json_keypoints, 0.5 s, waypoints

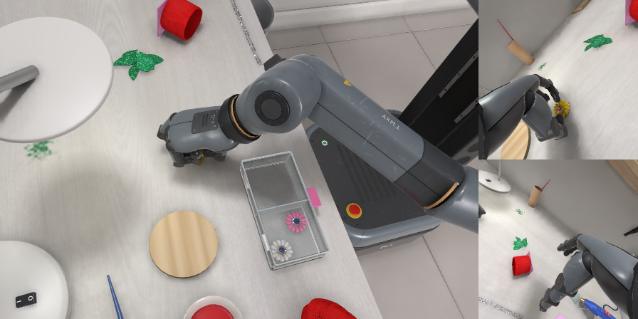R 560 -233 967, 0 0 -100, 100 0 0, 96, tips 17 -13 122, 29 106 124, 6 107 125, -18 107 121. L 645 112 764, 0 0 -100, -94 34 0, 14, tips 17 -24 108, 26 -66 109, 6 -44 65, -13 -41 58. Camera 740 434 1355, -24 -43 -87, -95 28 13
{"right": {"points": [559.7, -232.8, 1087.4, 501.6, -232.9, 967.4, 617.6, -232.8, 967.4], "thumb": [16.8, -12.7, 121.9], "index": [29.1, 105.9, 123.5], "middle": [5.6, 107.0, 124.6], "ring": [-18.0, 106.8, 121.1]}, "left": {"points": [644.4, 111.8, 883.5, 628.6, 118.1, 763.5, 660.8, 106.3, 763.5], "thumb": [17.5, -24.3, 107.9], "index": [25.7, -66.4, 109.2], "middle": [5.6, -43.8, 65.1], "ring": [-13.4, -41.3, 58.0]}}

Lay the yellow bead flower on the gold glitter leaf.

{"right": {"points": [559.5, -232.8, 1087.4, 501.4, -232.9, 967.5, 617.4, -232.8, 967.4]}, "left": {"points": [644.2, 111.7, 871.1, 630.4, 117.3, 751.1, 658.9, 106.9, 751.1], "thumb": [18.2, -26.2, 106.6], "index": [25.7, -62.2, 107.8], "middle": [5.6, -43.8, 65.0], "ring": [-13.2, -41.3, 57.9]}}
